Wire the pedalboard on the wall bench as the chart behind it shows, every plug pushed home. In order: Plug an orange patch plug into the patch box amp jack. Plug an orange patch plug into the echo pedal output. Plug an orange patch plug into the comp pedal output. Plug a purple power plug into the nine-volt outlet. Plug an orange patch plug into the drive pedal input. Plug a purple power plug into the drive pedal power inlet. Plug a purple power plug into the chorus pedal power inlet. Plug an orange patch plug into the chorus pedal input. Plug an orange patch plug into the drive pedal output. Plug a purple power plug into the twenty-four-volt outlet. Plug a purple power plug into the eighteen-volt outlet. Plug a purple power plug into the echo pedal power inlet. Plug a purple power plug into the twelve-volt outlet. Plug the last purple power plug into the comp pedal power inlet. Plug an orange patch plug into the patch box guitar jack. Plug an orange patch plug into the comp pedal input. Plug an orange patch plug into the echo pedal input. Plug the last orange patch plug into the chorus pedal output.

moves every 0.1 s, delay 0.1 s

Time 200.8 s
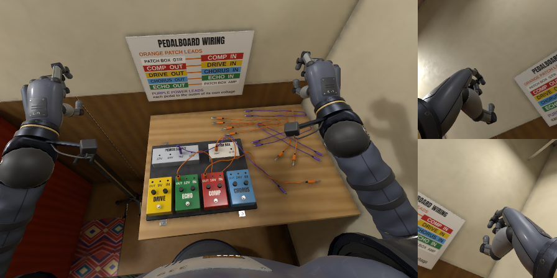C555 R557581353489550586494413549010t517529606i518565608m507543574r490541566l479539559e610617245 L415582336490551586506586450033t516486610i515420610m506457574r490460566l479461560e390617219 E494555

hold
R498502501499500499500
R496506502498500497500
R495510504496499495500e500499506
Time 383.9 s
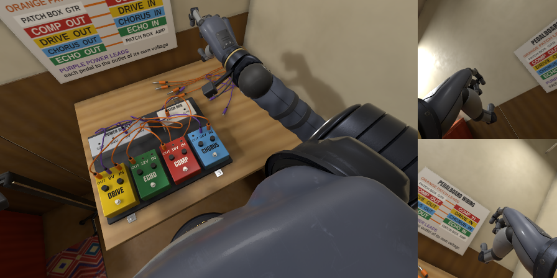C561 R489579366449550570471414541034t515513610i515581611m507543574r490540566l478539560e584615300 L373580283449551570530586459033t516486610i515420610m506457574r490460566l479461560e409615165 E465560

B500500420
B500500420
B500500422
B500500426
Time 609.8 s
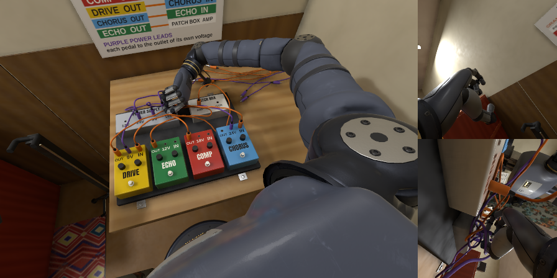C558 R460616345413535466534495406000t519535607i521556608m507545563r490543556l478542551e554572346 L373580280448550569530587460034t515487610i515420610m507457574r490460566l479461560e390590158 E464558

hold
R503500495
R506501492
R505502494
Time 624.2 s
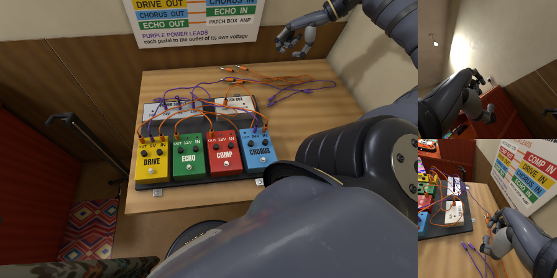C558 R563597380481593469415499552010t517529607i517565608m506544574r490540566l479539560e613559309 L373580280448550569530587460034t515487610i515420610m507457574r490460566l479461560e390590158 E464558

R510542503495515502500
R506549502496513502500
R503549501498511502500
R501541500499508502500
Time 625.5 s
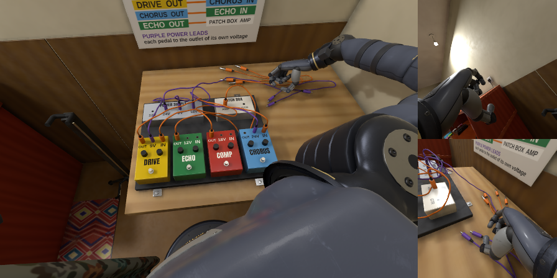C558 R563630378471590467426500567010t517529607i517565608m506544574r490540566l479539560e613559308 L373580280448550569530587460034t515487610i515420610m507457574r490460566l479461560e390590158 E464558

R496515495
R497509497
R498506499
R499504500
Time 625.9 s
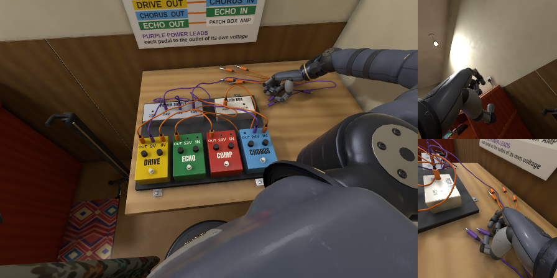C558 R560638375471590468425500566010t517529606i517565608m506544574r490540566l479539560e611557311 L373580280448550569530587460034t515487610i515420610m507457574r490460566l479461560e390590158 E464558

hold
hold
hold
hold
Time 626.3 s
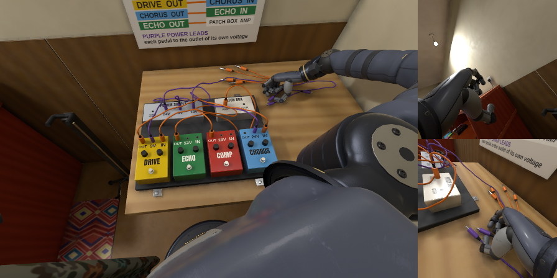C558 R560639375471590468425500566010t517529606i517565608m506544574r490540566l479539560e611557311 L373580280448550569530587460034t515487610i515420610m507457574r490460566l479461560e390590158 E464558

hold
R500502500
R500503500
Rt500499500
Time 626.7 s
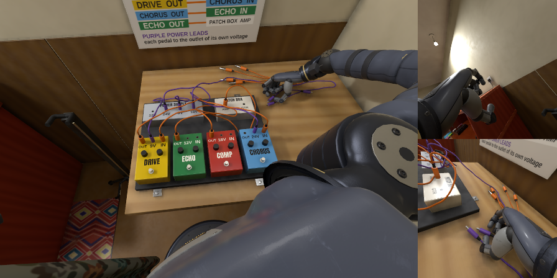C558 R560639375471590468425500566010t518529606i517565608m506544574r490540566l479539560e611557311 L373580280448550569530587460034t515487610i515420610m507457574r490460566l479461560e390590158 E464558

hold
hold
hold
R500503499t500500501
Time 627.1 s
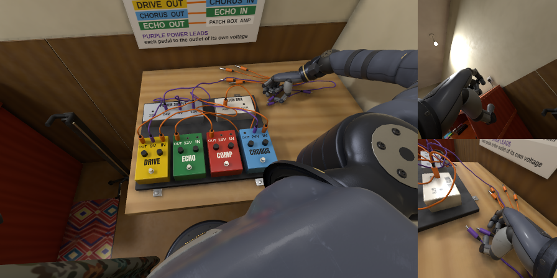C558 R560639375471590468425500566011t518529606i518565607m506544574r490540566l479539560e611557312 L373580280448550569530587460034t515487610i515420610m507457574r490460566l479461560e390590158 E464558

hold
hold
Ri500500501
Rt499499502
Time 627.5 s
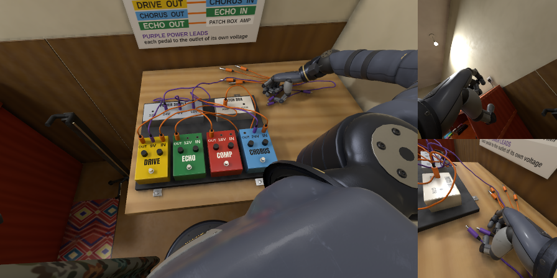C558 R560639375471590468425500566010t518529606i518565607m506544574r490540566l479539560e611557312 L373580280448550569530587460034t515487610i515420610m507457574r490460566l479461560e390590158 E464558

hold
Rt499504501i500495500
Rt500505500
Ri501495500
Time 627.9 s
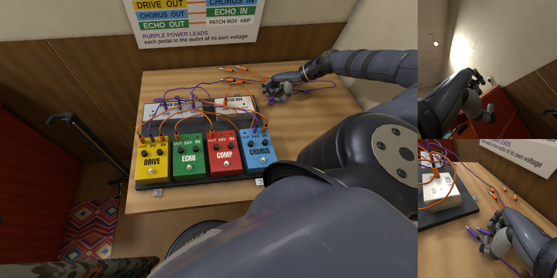C558 R560639375471590468425500566010t518529606i518564608m506544574r490540566l479539560e611557312 L373580280448550569530587460034t515487610i515420610m507457574r490460566l479461560e390590158 E464558

R499503500i501495500
Ri500495500
Rt499502500i500495500
Rt499503500i500495500
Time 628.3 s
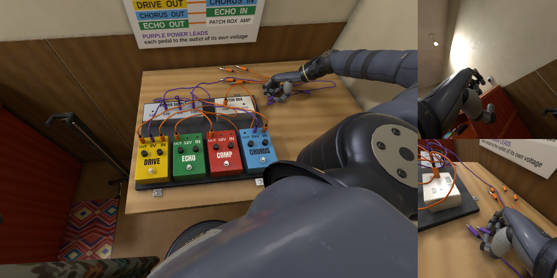C558 R560639375471590468425500566003t518533606i518557608m506544574r490540566l479539560e611557312 L373580280448550569530587460034t515487610i515420610m507457574r490460566l479461560e390590158 E464558

Rt499501499i500499499
Rt500504498i501496498m500500498r500500498l500500498
Rt500505498i501495497m500500497r500500497
Ri501495498m500500497l501500497
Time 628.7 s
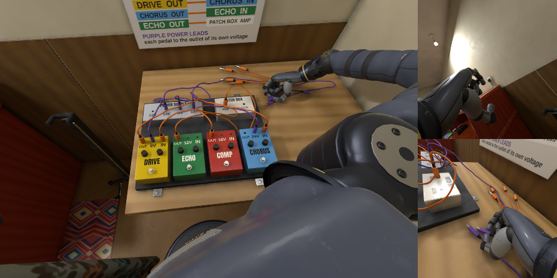C558 R560639375471590468425500566001t518534606i519556607m506544573r490540565l479539559e611557312 L373580280448550569530587460034t515487610i515420610m507457574r490460566l479461560e390590158 E464558

Rm500500497r500500497
Rm500500497r500500497l501500498
hold
Rm500500497r500500497l500500498
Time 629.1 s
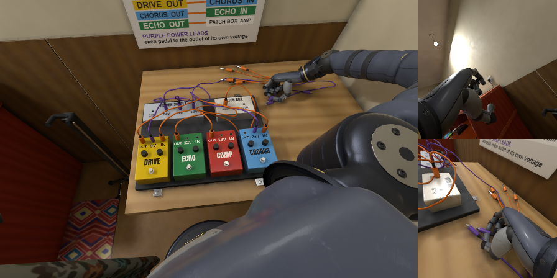C558 R560639375471590468425500566000t518534606i519555607m507544569r490540562l479539556e611557312 L373580280448550569530587460034t515487610i515420610m507457574r490460566l479461560e390590158 E464558

hold
Rt500504498m500500497r500500497l500500498
hold
R501500500499499500500t500509496i501491495m500501498r500501499l500501498
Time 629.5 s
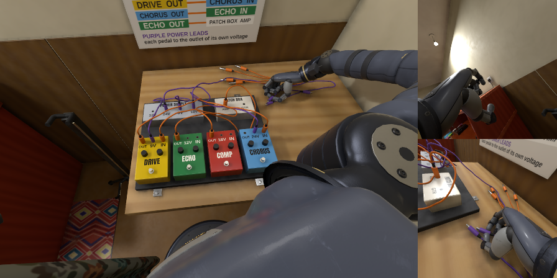C558 R560639375471590468425500566000t518535606i519555607m507544567r490540559l479540554e611557312 L373580280448550569530587460034t515487610i515420610m507457574r490460566l479461560e390590158 E464558

R501496500t501516492i503485491l500501499
R501488501t502518490i504483489m500501499r499501499l500501499e503497497
R502477500500500501500t501514493i503487492m500501498r499501498l500501499e506496493
R502471500t501509496i502490495l500501498e507496490
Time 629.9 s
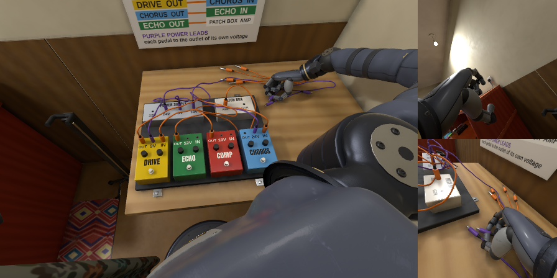C558 R560637375471590467425500566000t518535606i519555608m507545565r490541558l479541552e612557310 L373580280448550569530586460034t515487610i515420610m507457574r490460566l479461560e390590157 E464558

R501470501m500500498r500501499e506499490
R501466502r500502499e506500489
R503460503e505500491
R504466503t501511494i502489493
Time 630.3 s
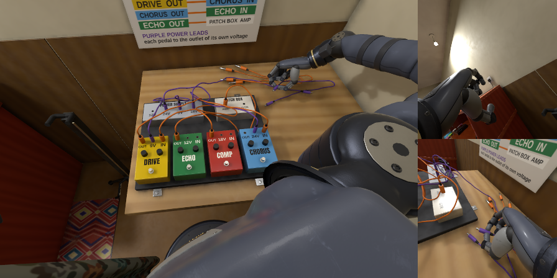C558 R561623376471590467425500566000t518535606i519555608m507545562r490542556l478542551e614556306 L373580280448550569530586460034t515487610i515420610m507457574r490460566l479461560e390590158 E464558

R502483501t501513493i502488492
Rt501512494
Rt501509495i502491494
hold
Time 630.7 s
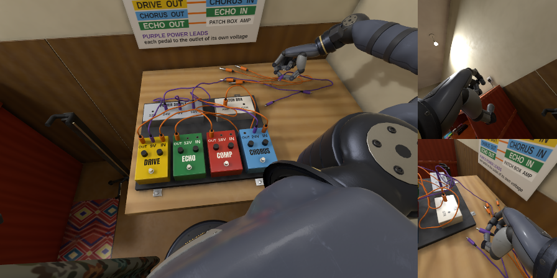C558 R562614376471590467425500566000t518535606i519555608m507545562r490543556l478542550e615556304 L373581280448550569530587460034t515487610i515420610m507457574r490460566l479461560e390590158 E464558

hold
hold
R506498495500503500500
R513496490500507500500
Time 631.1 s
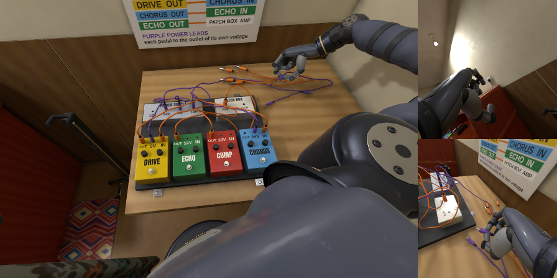C558 R562614376471590467424500566000t518535606i519555608m507545562r490543556l478542550e615556304 L373580280448550569530586460034t515487610i515420610m507457574r490460566l479461560e390590158 E464558

R521494484500511500500
R524493480500513500500
R525493479500512500500e512500462
R525495479500510500500e509502465
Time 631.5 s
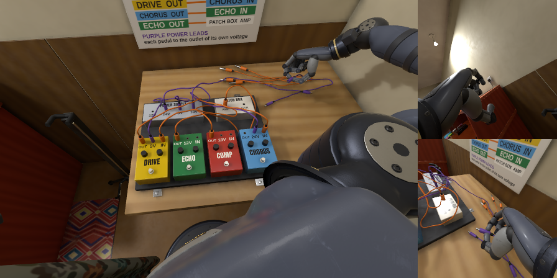C558 R569612371466590471435500576000t518535606i519555608m507545562r490543556l478542550e620555292 L373580280448550569530587460034t515487610i515420610m507457574r490460566l479461560e390590158 E464558

R524495479500508500500t501512494i502489493e507501467
R524495478499507500500t501510495i502491494
R524495477499507500500
R523496478500506500500
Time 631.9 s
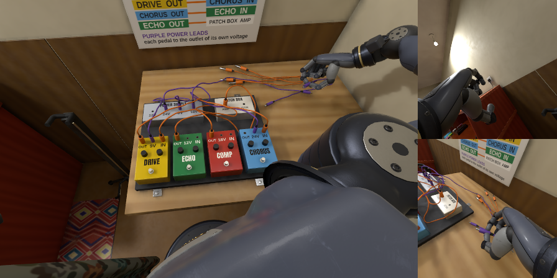C558 R582609360463590476447500585000t518535606i521555608m507545562r490543556l478542550e624554273 L373580280448550569530586460034t515487610i515420610m507457574r490460566l479461560e390590158 E464558

R521501478500506500500i499490494e501499470
R517508479500507500500e500502472
R507518484500506500500e499505480 Le500501500
R497526489499504500500e499508489
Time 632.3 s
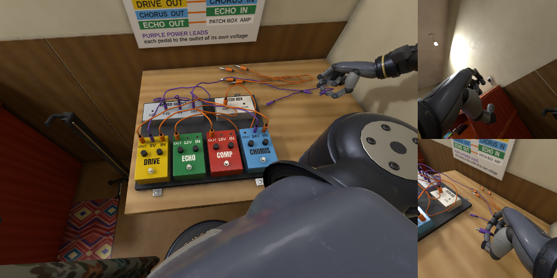C558 R590610351461590481456500590000t517535606i519555608m507545562r490543556l478542550e625554262 L373580280448550569530587460034t515487610i515420610m507457574r490460566l479461560e390590158 E464558

R492530492499503500500e500502495
R491528493500504500500e500492498
R489512492t502510495e500483497
R486494491500502500500i502490494e499476498
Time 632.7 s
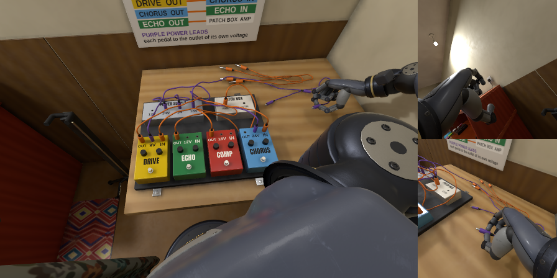C558 R587621348459590482461501592000t517535606i519555608m507545562r490543556l478542550e625554261 L373579280448550569530586460034t515487610i515420610m507457574r490460566l479461560e390590158 E464558

R486488492e499474497
R488490495500501500500i502491494e498478501
R493506498e500492503
R497524500500500500500e502509505
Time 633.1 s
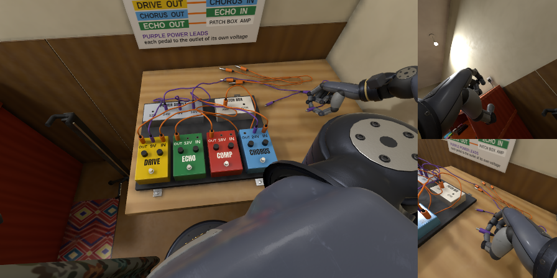C558 R581619345459590483463500593000t518535606i519555608m507545562r490543556l478542550e624544261 L373580280448550569530586460034t515487610i515420610m507457574r490460566l479461560e391590158 E464558

R500531501e502516508
R501532500e501517509
R500525500e501513506
R499517500e501509503
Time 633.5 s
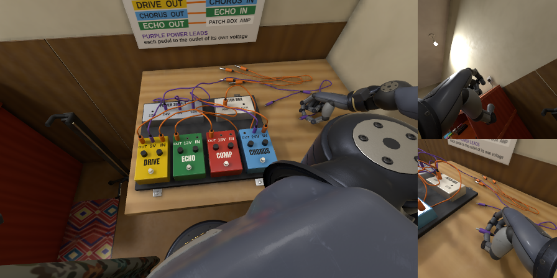C558 R580631345459590483463500593000t518535606i519555608m507545562r490543556l478542550e624550264 L373580280448550569530586460034t515487610i515420610m507457574r490460566l479461560e390590158 E464558

R500512500
R501509500
R500506500
R500503500
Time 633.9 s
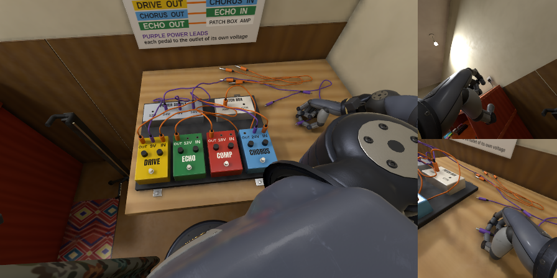C558 R581637345459590483463500593000t518535606i519555608m507545562r490543556l478542550e625554265 L373581280448550569530587460034t515487610i515420610m507457574r490460566l479461560e391590158 E464558

hold
R500500499
hold
hold
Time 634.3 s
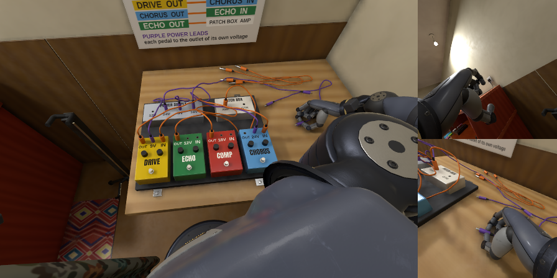C558 R581638344459590483463500593000t518535606i519555608m507545562r490543556l478542550e625554265 L373581280448550569530586460034t515487610i515420610m507457574r490460566l479461560e391590158 E464558

R500501501t501507496i501493496
Rt500503499i500497499
R500500500501501500500t500499500i500501500
Rt500498500i500502500
R500500500t500496501i500503499
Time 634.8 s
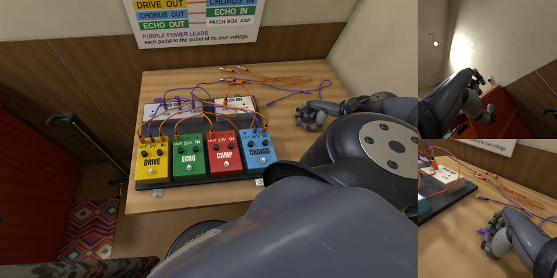C558 R581638344459590484463500593002t517534606i519556609m507545562r490543556l478542550e625555265 L373581280448550569530586460034t515487610i515420610m507457574r490460566l479461560e391590158 E464558

Rt500495501i500504499
R500496500t500492501i499510500m500499505r500498504l501498502
R501492500t500496500m500498507r500499504l500498505
R504486501t500499499i499506500m500498508r500498507l500499504
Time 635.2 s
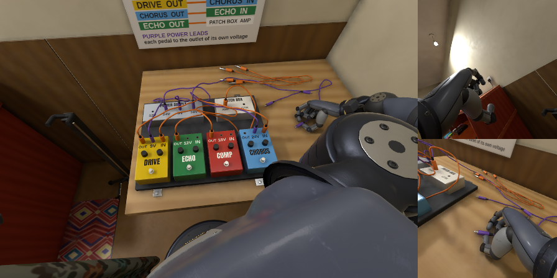C558 R581638345459590484463500593009t517529607i518561608m507545563r490542556l478541551e625554265 L373581280448550569530586460034t515487610i515420610m507457574r490460566l479461560e391590158 E464558

R509481503t500501499m500500506l500499506
R516475506m500501505r500500504e499493496
R519473508r500500502l501499504e500494495 Le499500500
R513482505r500500502e500497496
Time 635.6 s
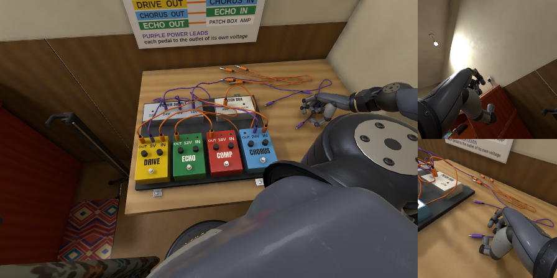C558 R585629346459590484463500593013t517527606i517567608m507543572r490541563l478539558e625549263 L373580280448550569530587460034t515487610i515420610m507457574r490460566l479461560e390590158 E464558

hold
hold
Rr500500501
hold
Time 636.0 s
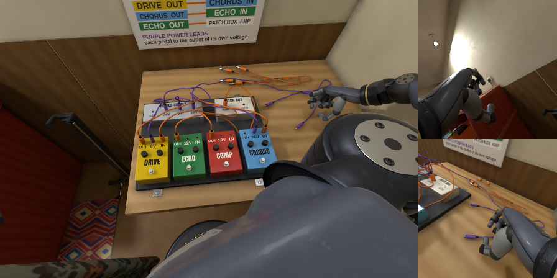C558 R588626348459590484463500593013t517527606i517567608m507544574r490541565l479539559e625550262 L373581280448550569530587460034t515487610i515420610m507457574r490460566l479461560e391591158 E464558

R500497500 L500497500
R500493500e500493501 L500493500e499494500
R500489500e500488501 L500489500e499489500
R500485500e500484501 L500484500e500484500
